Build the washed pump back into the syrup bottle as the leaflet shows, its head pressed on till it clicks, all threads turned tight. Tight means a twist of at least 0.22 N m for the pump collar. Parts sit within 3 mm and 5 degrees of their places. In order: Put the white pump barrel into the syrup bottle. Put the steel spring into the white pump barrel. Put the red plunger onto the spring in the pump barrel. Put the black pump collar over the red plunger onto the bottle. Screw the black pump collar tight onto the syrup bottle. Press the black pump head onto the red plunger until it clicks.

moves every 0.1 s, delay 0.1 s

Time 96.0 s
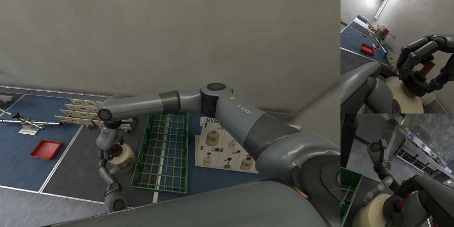C553 R438638301498600501459500409057t517510624i527583625m506583625r487540566e531571315 L437652298521527594597502477096t518520618i528401625m506396625r483399621e437603172 E490553

R500500498500478499500 Li501508502r499504501
Li501508501r499504501
Li501508501r499503501
Li501508501r499503501
Lt497492503i501507502r499503501
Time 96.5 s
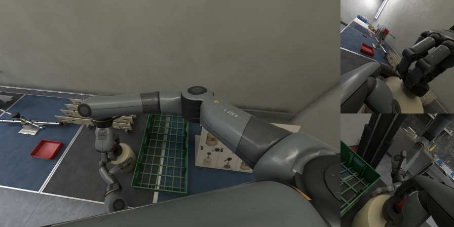C553 R438638300498600500498500400057t517510624i527583625m506583625r487540566e520571310 L437652298521527594597502477096t518520618i528401625m506396625r483399622e437603172 E490553

R499500500 Li501507502r499503501
R499500501 Li501508502r499503500
Li501508501r499502500
Li501508501r499502500
R500500500 Li501508501r499504501
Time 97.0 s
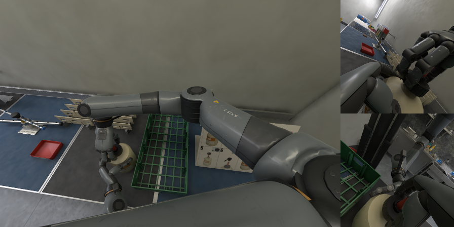C553 R438638301498600501498501400057t517510624i527583625m506583625r487540566e519571310 L437652298522527594597501477096t518521618i528401625m506396625r483399622e437603172 E490553

Li501507502r499504501
Rt500503500i500498500m500497500 Li501507502r499504501
Rt500508500i499492500m500492500 Li501508502r499503501
Rt500512500i499489500m500488500 Li501508501r499503501
Rt500501500i500499500m500499500 Li501508501r499503501
Rt501508499i500498499m500499499r500500499 Li501508501r499503500
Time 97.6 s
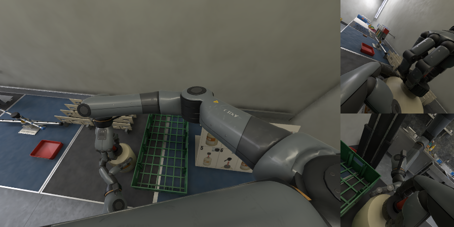C553 R438638300498600501498500400049t517513624i526579625m506578625r487540566e519571310 L437652298522527594597501477096t518521618i528401625m506396625r483399622e437603172 E490553

Rt501517498i500494499m500495498r500500497 Li501507502r499503500
R500500501500504500500t501521496i499490498m500492497 Li501507502r499503500
R500500500499523500500i499490499r500500497e523500511 Li501508502r499504501
R500500500499544500500t502521496i499487498m500489497r500500497 Lt496492502i501508501r499504501
R501500500499553501500m500489498 Li501508501r499504501
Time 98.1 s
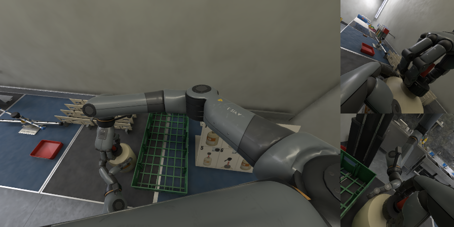C553 R438638301499600501475501403047t516516623i527580625m506578624r487540563e524571312 L437652298522527594597501477096t518521618i528401625m506396625r483399622e438603172 E490553

R501500500499553501500r500500497 Li501508501r499503501
R500499500499549501500r500500497 Li501508502r499503501
R500500499499544501500e532505503 Li501508502m500511501r499503501
R499500499498542501500r500501498e526519496 Li501508502r499503501
R499499499498543501500 Li501508501r499503501
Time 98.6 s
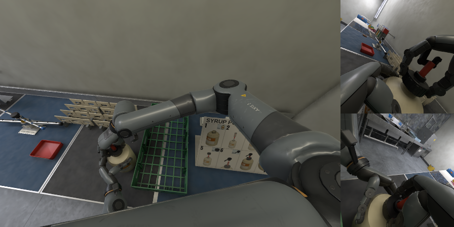C553 R438638301499600501409499459047t516515623i526579624m506578624r487540559e546571318 L437652298522527594597501477096t518520618i528401625m506396625r483399622e437603172 E490553

R500499499499545501500 Li501508501r499503500
R499499499499548501500t504522496r500501499 Li501508501r499502500
R498499499499553500500 Li501508501r499503500
R498499500500557500500 Lt497492502i501508502r499504501
R498499500500558500500e470531472 Li501507502r499504501
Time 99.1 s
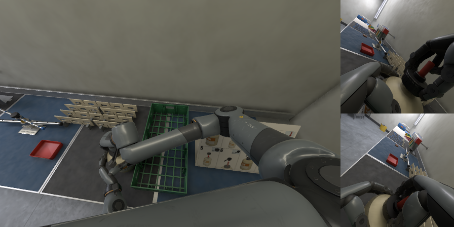C553 R438638300499600500410499544047t516515623i526579624m506577624r487542557e551590308 L437652298522527594597502477096t518520618i528401625m506396625r483399622e437603172 E490553

R498499500500558500500e461522473 Li501508502r499504501
R499499501500558500500 Li501508501r499503501
R499498500500543500500 Li501509501r499503501
R500498499500521499500 Li501508501r499503501
Li501508502r499503501
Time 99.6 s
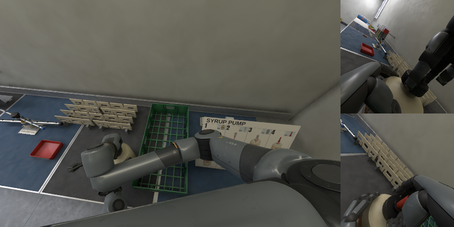C553 R438638300497600500479499598047t516515623i526579624m506577624r487542557e534604293 L437652298521527594597501477096t518520618i528401625m506396625r483398622e437603172 E490553

Li501508502r499503500
Li501508502r499503500
Li501508502r499503500
Rt502516498i499492499m500493498 Li501508501r499504501
R499499500t501505500i500498500m500498500 Li501509501r499504501
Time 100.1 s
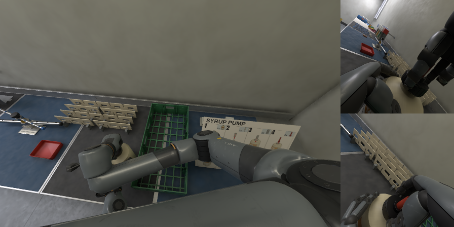C553 R438638300498600500481499598047t516515624i526579624m506577624r487542557e532604292 L437652298521527594597502477096t518520618i528400625m506396625r483398622e437603172 E490553

R499500500500495500500t500499500i500501500m500501500 Li501508501r499504501
R500501500500475500500t500499500i500502500m500502500e520491519 Li501508502r499503501
R500501500500455500500t500499500i500502500m500502500 Li501508502r499503501
R501501501501445500500t500498500i500503500m500502500e541476533 Li501508502r499503501
R502500501501444500500t500497500m500503500 Li501508502r499503500
